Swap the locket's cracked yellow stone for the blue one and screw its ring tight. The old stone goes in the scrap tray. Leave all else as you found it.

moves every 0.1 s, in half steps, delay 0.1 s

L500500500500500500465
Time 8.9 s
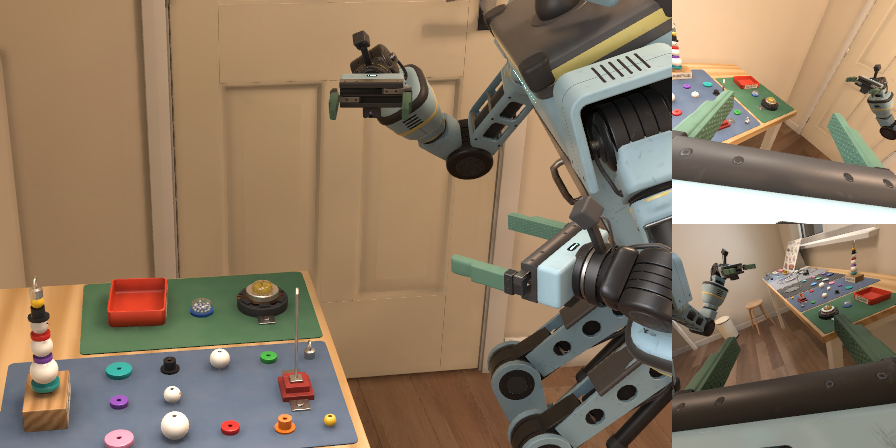C525 R519643674492507401400505508110e573690759 L548633531424506564564490577110e629680540

L488502509492500507500
L469506525479502519500
L448512544463504530500
L432518559450504540500
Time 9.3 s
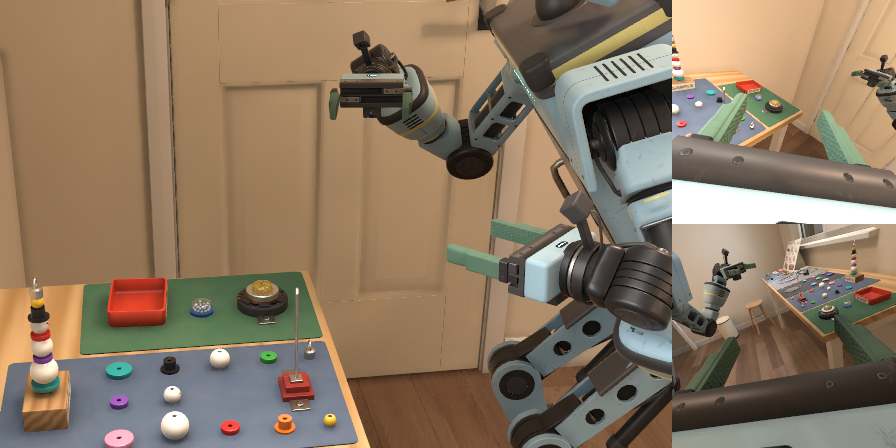C525 R519643674492507401400505508110e573690759 L543634535424506564565505576076e627681541

L426522562441506539500
L430526560436508530500
L437528555432510517500
L441528549434512508500
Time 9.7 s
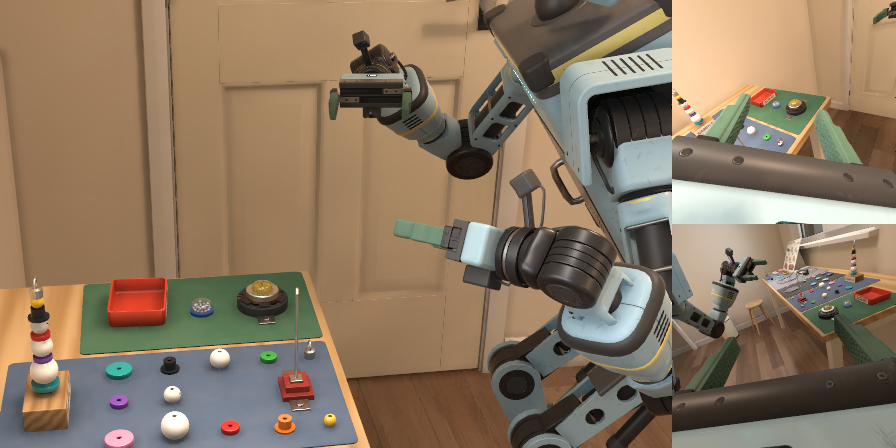C525 R519643674492507401400505508110e573690759 L528639548425516564561552560075e618685543

L445528544435516504500
L449528542436518500500
L452528541438520496500
L454526538442522494500
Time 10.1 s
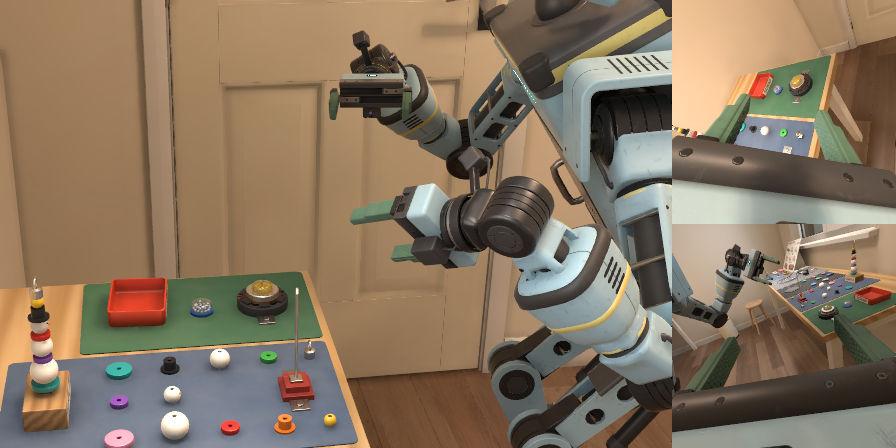C525 R519643674492507401400505508110e573690759 L516645558432544558565574520075e611676532

L458524533448524494500
L463524530453524493500e452414454
L467522528456522492500e450414463
L471518523463522493500e446424475
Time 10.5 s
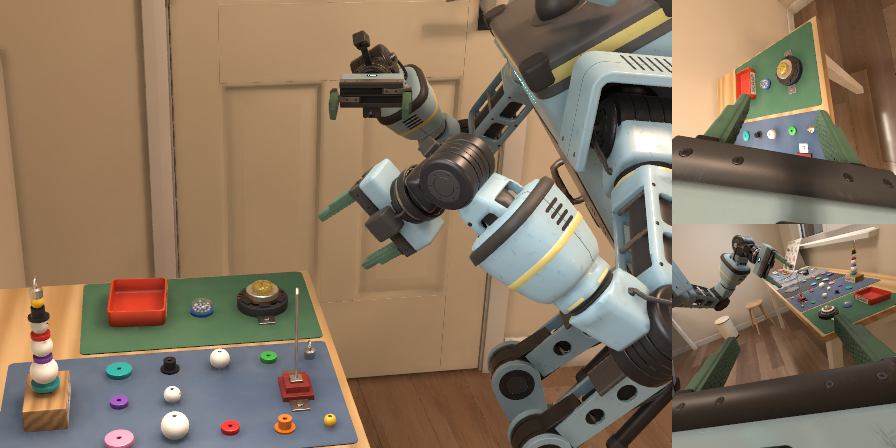C525 R519643674492507401400505508110e573690759 L507650566444567548568571480075e601658521

L474516518469522492500e438456494
L474516518470520490500e427490511
L472518524467524491500e411506526
L467520528464530488500
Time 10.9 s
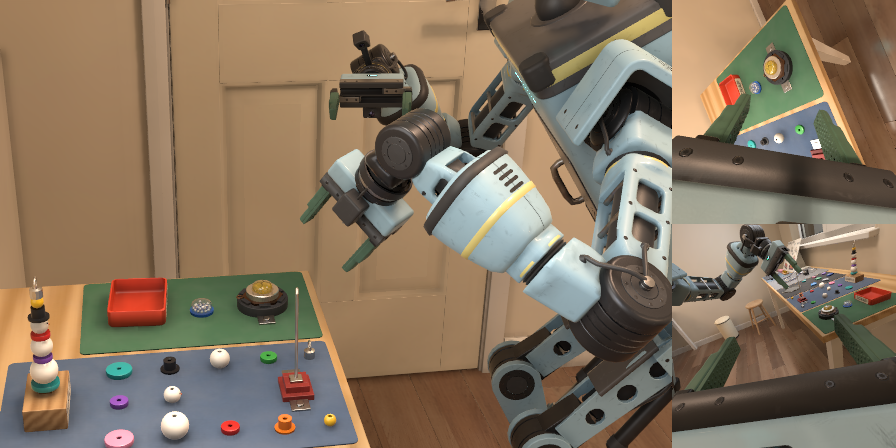C525 R519643674492507401400505508110e573690759 L502654571456581538566558453075e588648519

L462522531462536484500
L458522536459542482500e394478549
L456524539460546480500e402454545
L456526539463548480500e410446548
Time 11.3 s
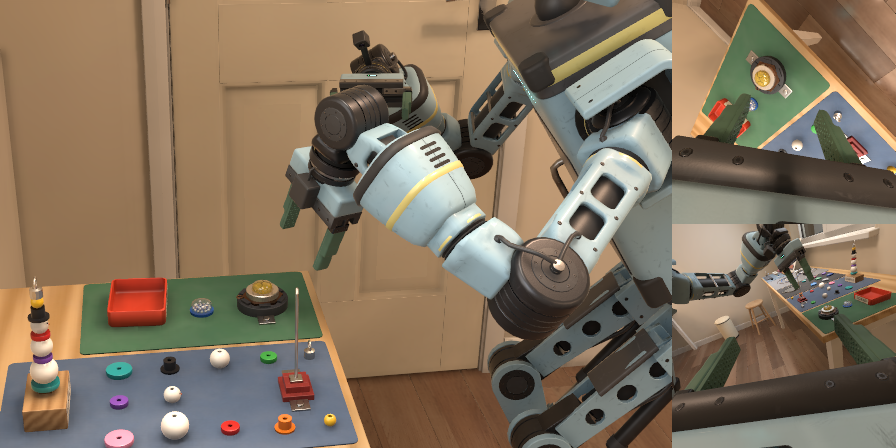C525 R519643674492507401400505508110e573690759 L493659578475594522553532421075e565647528

L456528539468550479500e416442552
L454526538473550480500e424438556
L459522532479542485500e440446550
L471516526487532488500e457458541
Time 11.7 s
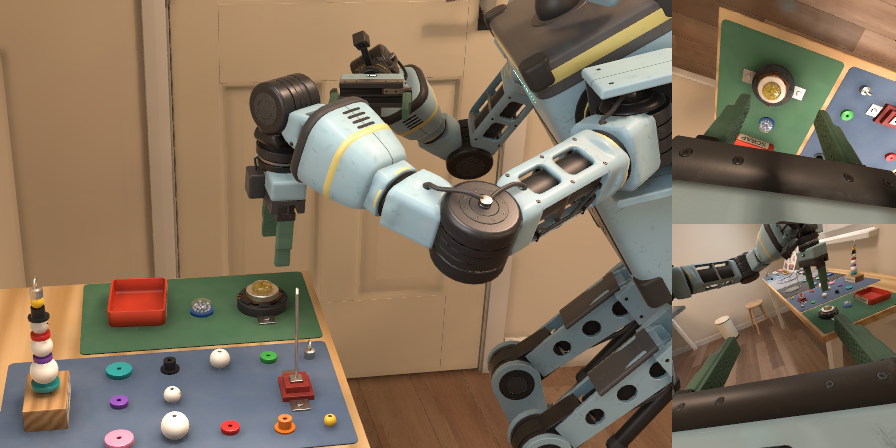C525 R519644674492507401400505508110e573690759 L483665587495600504523505403075e547635540

L482510514493520492500e475476527
L492504507e489490512
hold
hold
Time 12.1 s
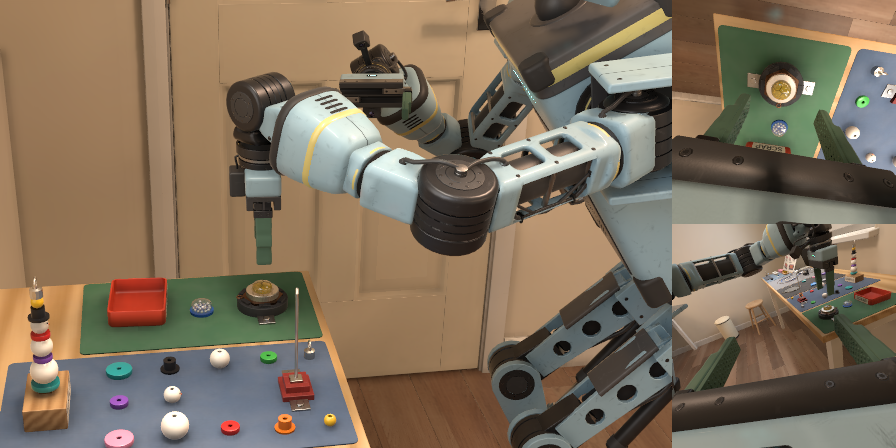C525 R519644674492507401400505508110e573690759 L480667589500600500511500401075e541629546

hold
L500520500500510500484
L499540502500520500500
L499554504500526500500
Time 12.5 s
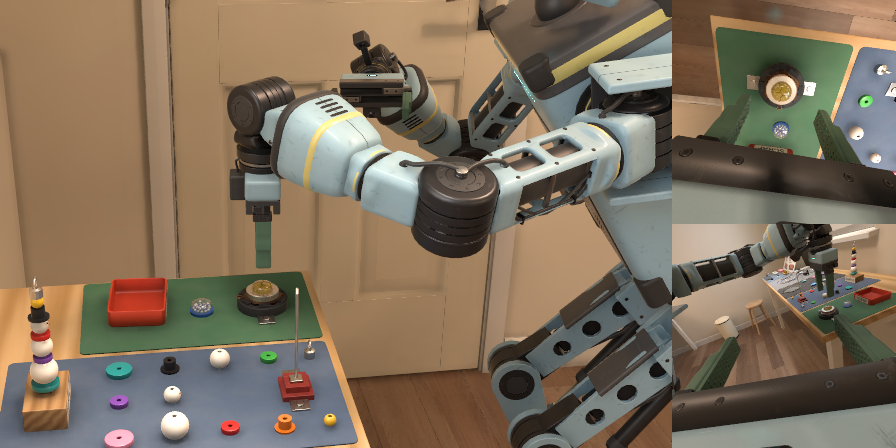C525 R519643674492506401400505508110e573690759 L480669590500600500506500400067e541629546

L499556504500530500500
L499550504500524500500
L499536502500514500500
L500528500
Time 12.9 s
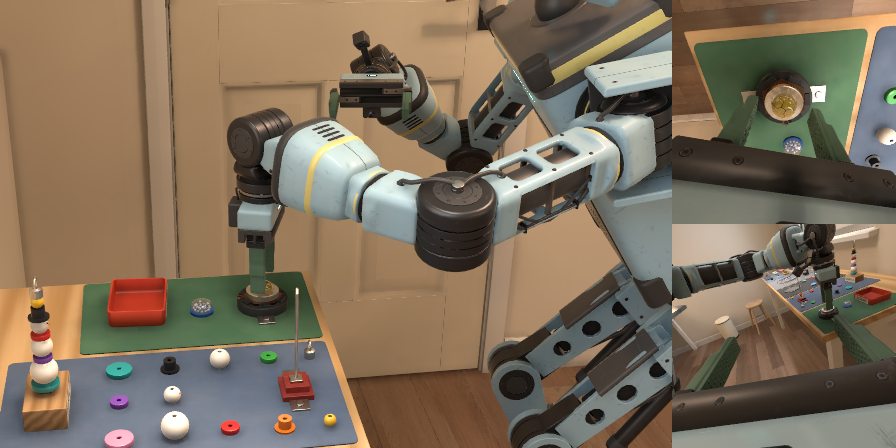C525 R519643674492507401400505508110e573690759 L479680590500600500487500401059e541634546

L500522500
L500512500
hold
hold
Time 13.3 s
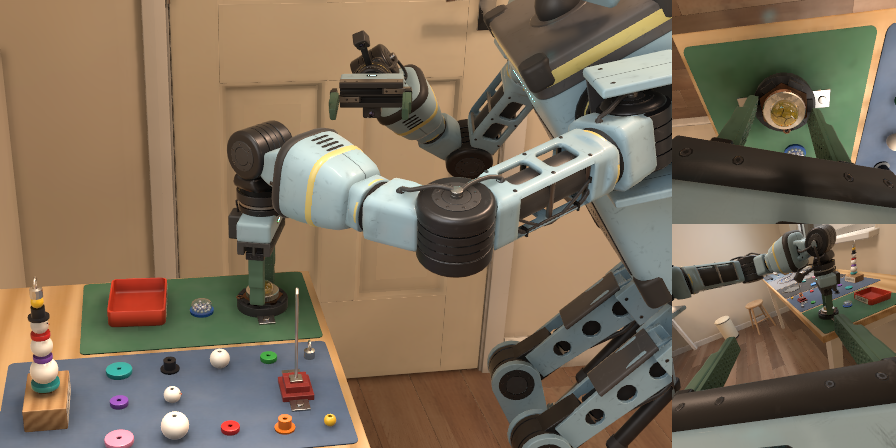C525 R519643674492507401400505508110e573690759 L479684590500600500486500401059e542636546

L500500500500500500460
L500500500500500500460
L500500500500500500460
L500500500500500500460
L500500500500494500490
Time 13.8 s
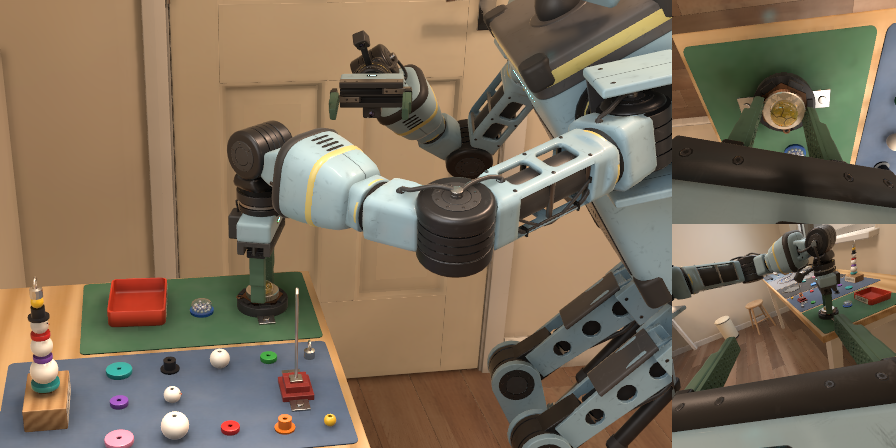C525 R519643674492507401400505508110e573690759 L479684590500600500486500401046e542636546

L500500500500456500490
L500500500499416502490
L502500501499400502500
L502500501499396502500
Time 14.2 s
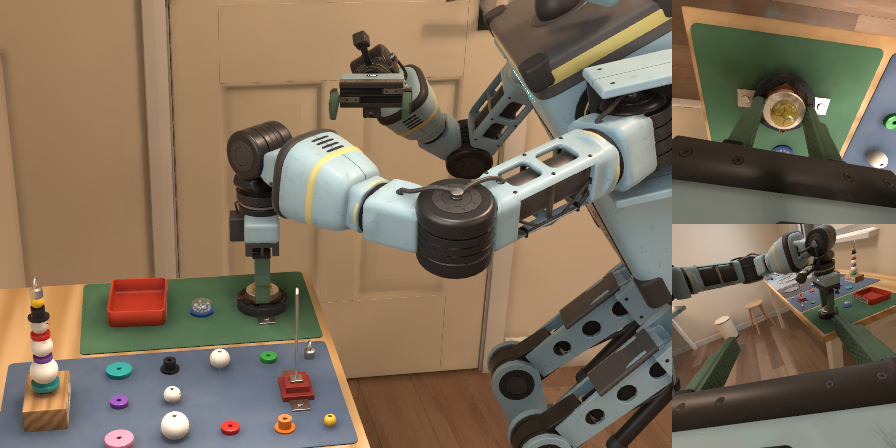C525 R519643674492507401400505508110e573690759 L479684590500600500517500402046e542637546

L500500503500394500500
L500500503500394500500
L502500501499396502500
L502500501499396502500
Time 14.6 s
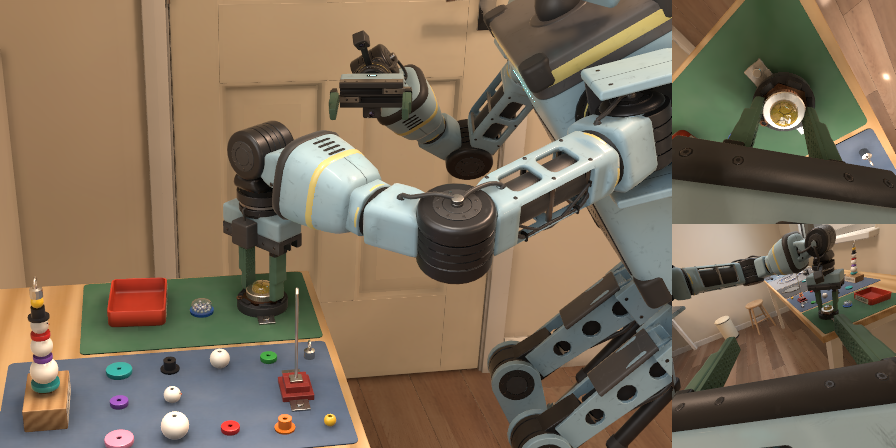C525 R519643674492507401400505508110e573690759 L479684590500600500582500443046e542639547

L502500501500396500500
L500500503500396500500
L500500503500396500500
L500500503500396500500
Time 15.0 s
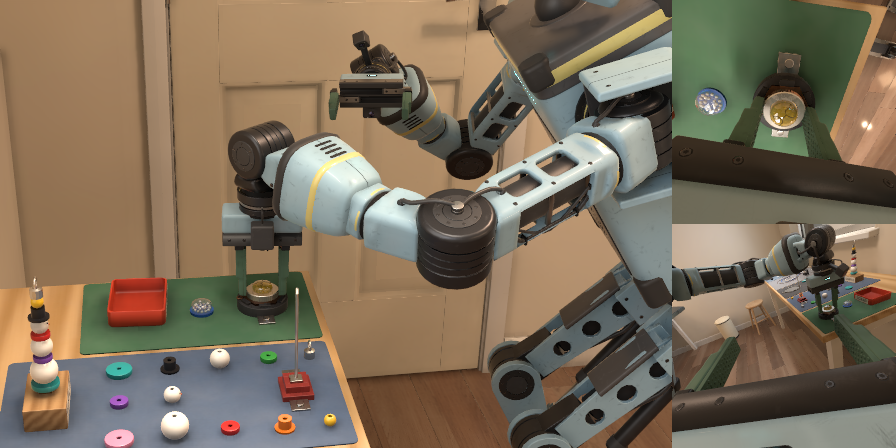C525 R519643674492507401400505508110e573690759 L479684590500600500596500527046e542641547

L502500501500396500500
L502500501500396500500
L500500503500396500500
L500500503500396500500
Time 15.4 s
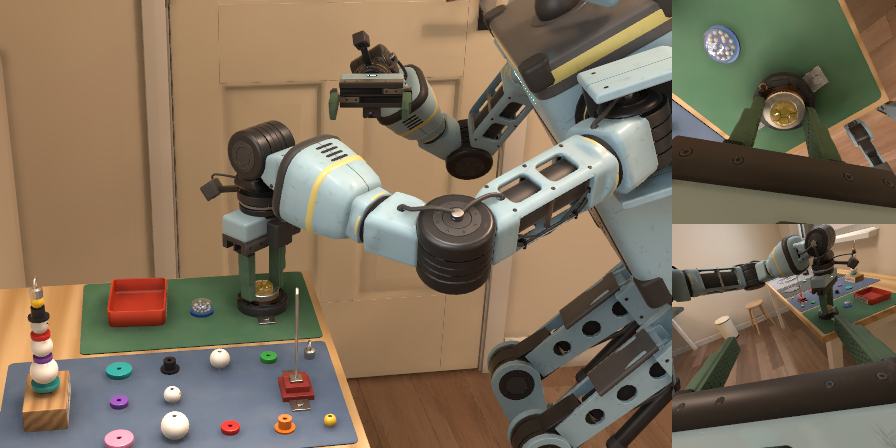C525 R519643674492507401400505508110e573690759 L479684590500600500549500587046e542644548

L500500503500396500500e498492499
L500500503500396500500
L502500501500394500500
L502500501500396500500
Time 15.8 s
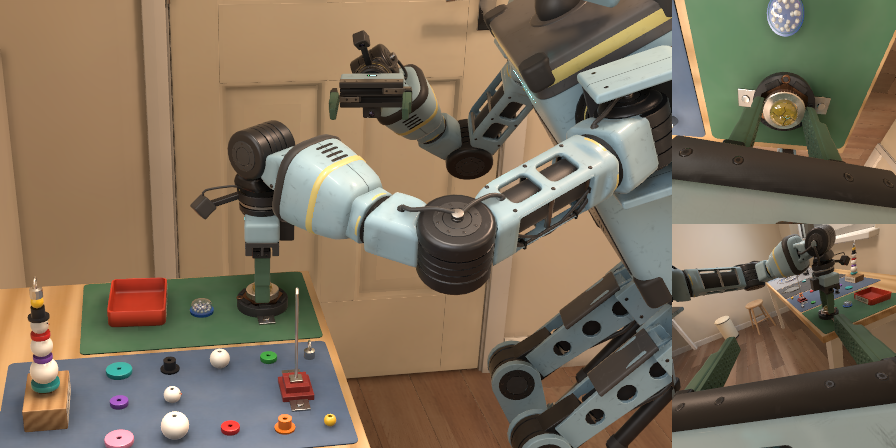C525 R519643674492507401400505508110e573690759 L479684590500600500483500599046e542643548

L500500503498396499500e499498502
L500500503498396499500e498490499
L500500503500396500500
L502500501500396500500
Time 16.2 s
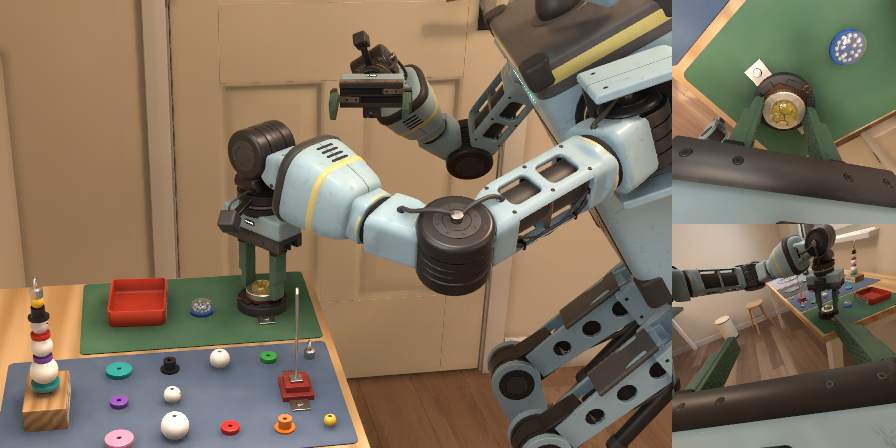C525 R519643674492507401400505508110e573690759 L479684590500600500418500558046e542643548

L502500501500396500500e500498500
L502500501500396500500e500492497
L500500503500396500500
L502500501501402498500
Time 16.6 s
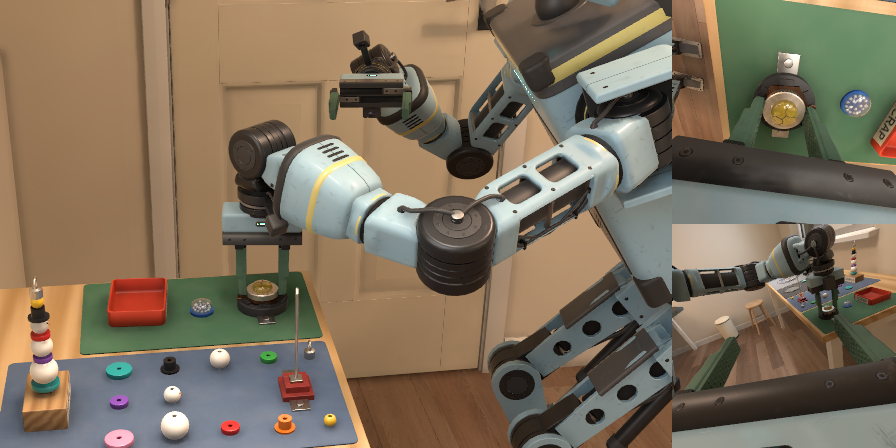C525 R519643674492507401400505508110e574690759 L479684590499600499401499483046e542643548

L502500501501438498500
hold
hold
hold
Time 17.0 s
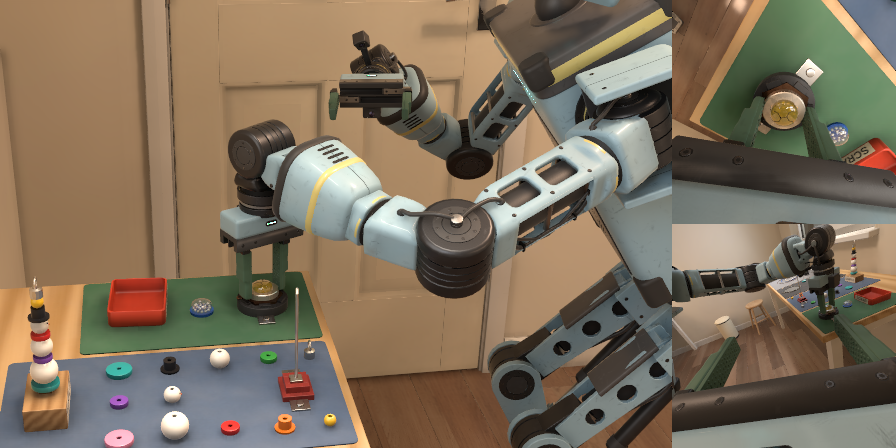C525 R519643674492507401400505508110e573690759 L479684590499600499420499440046e542645549

L502500501501500498510
L502500501501500498508
hold
hold
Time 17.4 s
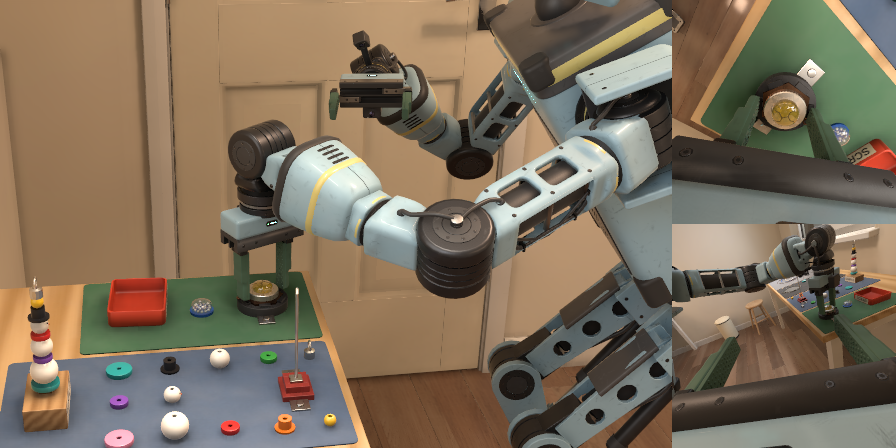C525 R519643674492507401400505508110e573690759 L480684590500600500420500440054e542645549

L498500499500524500500
L498500499500564500500
L500500500500594500500
L500500500501602498500
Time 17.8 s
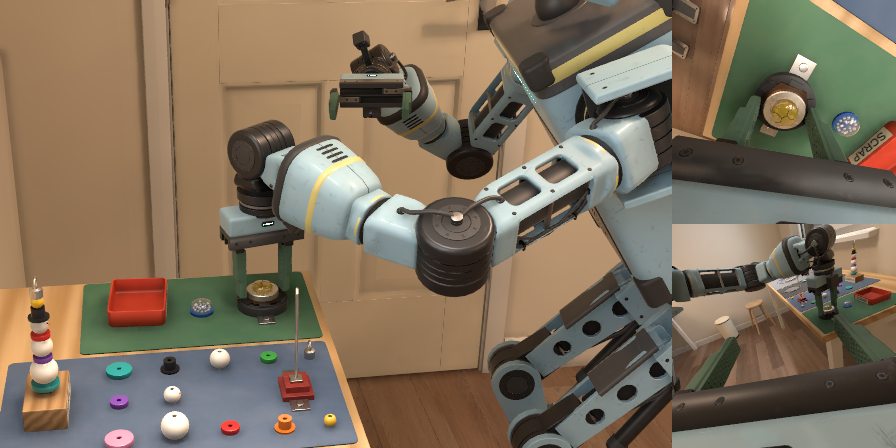C525 R519643674492507401400505508110e573690759 L479684590500600500405500468054e542644549

L500500500501602498500
L500500500500604500500
L500500500500604500500
L500500500501602498500
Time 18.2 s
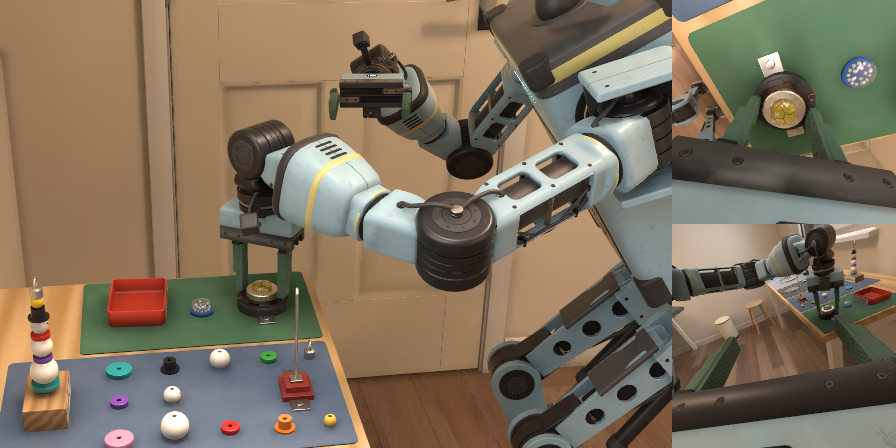C525 R519643674492507401400505508110e573690759 L479684591500600500410500544054e542642548

L498500499501602498500
L500500500500604500500
L500500500500604500500
L500500500501604498500
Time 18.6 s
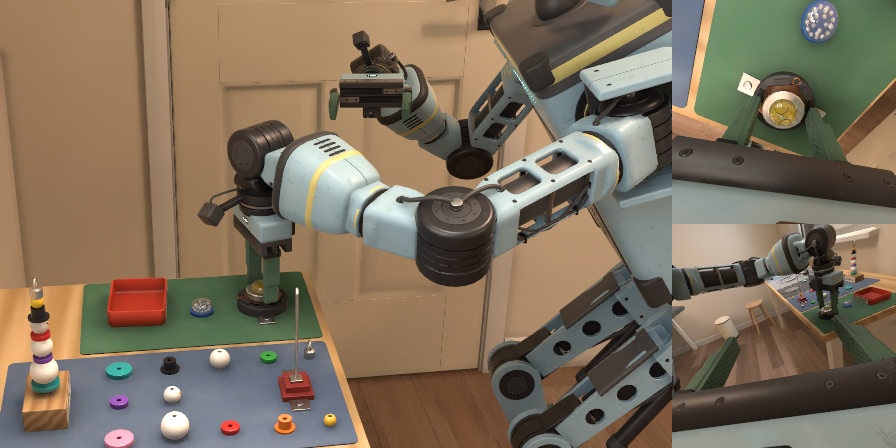C525 R519643674492507401400505508110e573690759 L479684591500600500467500594054e542640547

L500500500501602498500
L500500500501602498500
L500500500501604498500
L500500500502604501500
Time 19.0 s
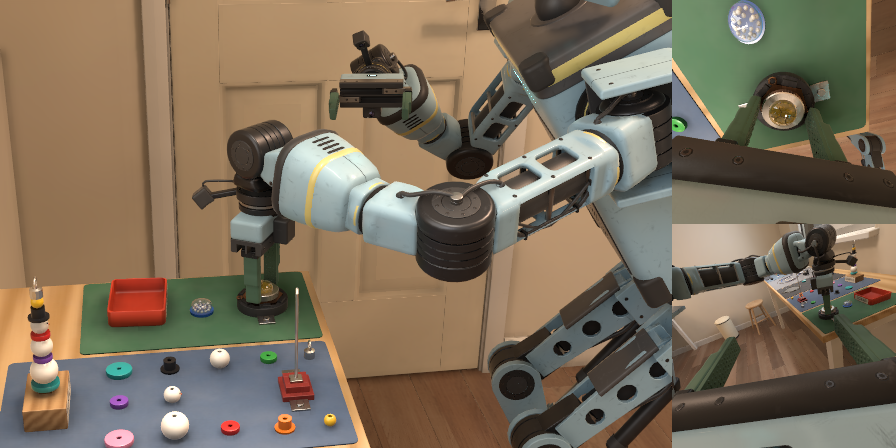C525 R519643674492507401400505508110e573690759 L479684590500600500542500591054e542638547

L500500500502602501500
L501500498501602498500
L500500500501604498500
L500500500500604500500
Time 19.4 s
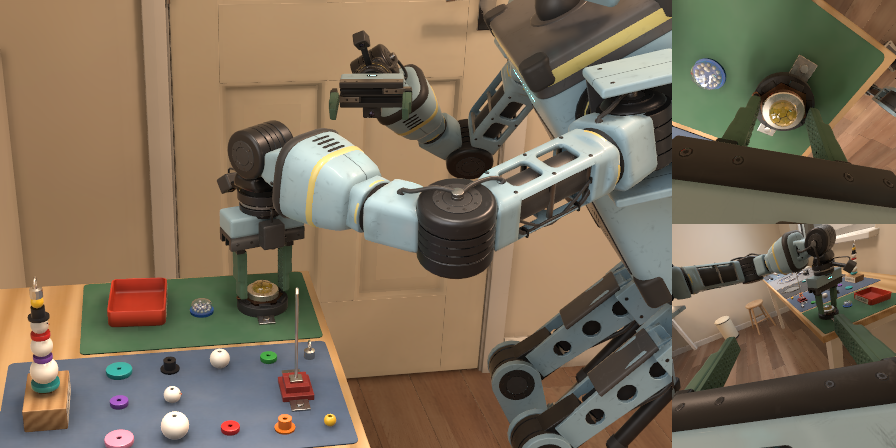C525 R519643674492507401400505508110e573690759 L479684590500600500594500535054e542637546

L500500500500602500500
L500500500501602498500e500486497
L500500500501604498500
L500500500500604500500
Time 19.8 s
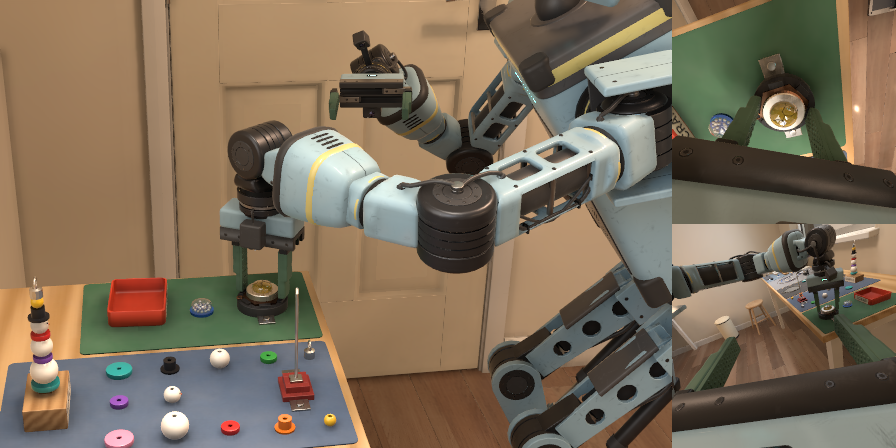C525 R519643674492507401400505508110e573690759 L479684590500600500591500460054e542635546

L500500500500602500500
L498500499500602500500
L498500499501604498500
L500500500501604498500
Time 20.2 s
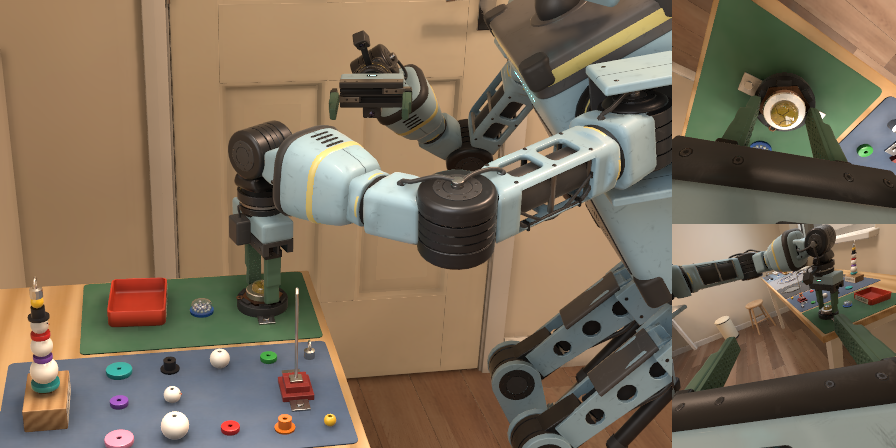C525 R519643674492507401400505508110e573690759 L479684590500600500537500407054e542633545

L502498501500604500500
L500500500500602500500
L500500500498580499500
L500500500498540499500
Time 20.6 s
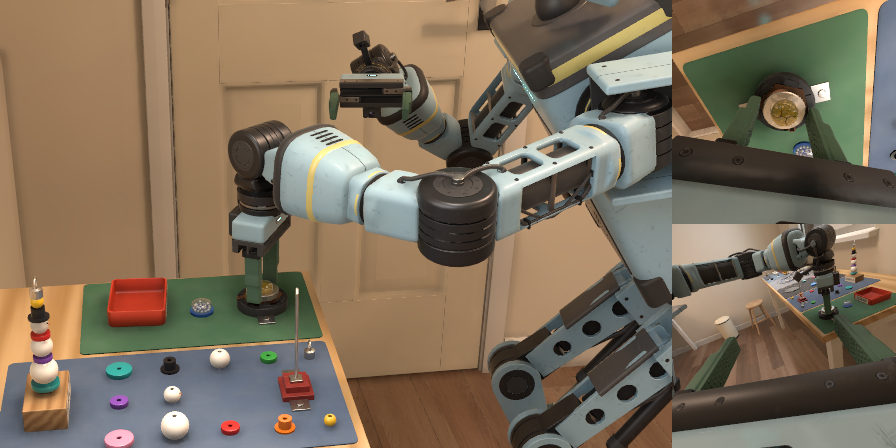C525 R519643674492507401400505508110e573690759 L479684590500600500463500407054e542632545

L500500500500510500500
hold
hold
L500500500500498500460
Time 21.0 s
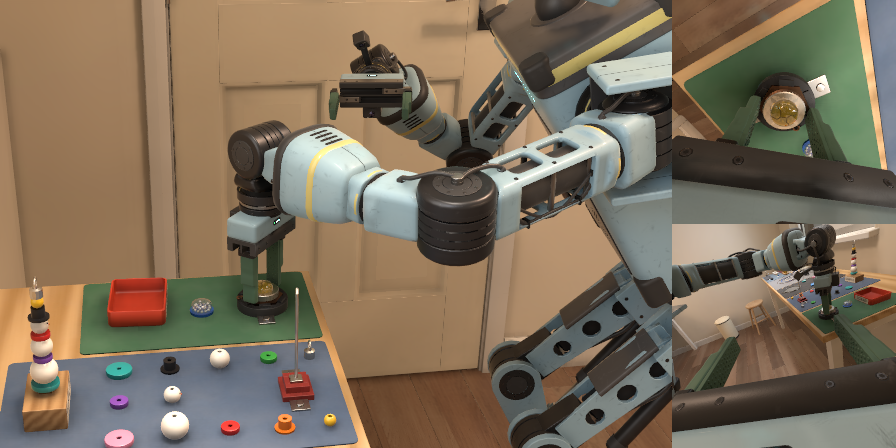C525 R519643674492507401400505508110e573690759 L479684590500600500454500411054e542632545

L500500500500500500460
L500500500500500500460
L500500500500500500490
L500500500500476500490
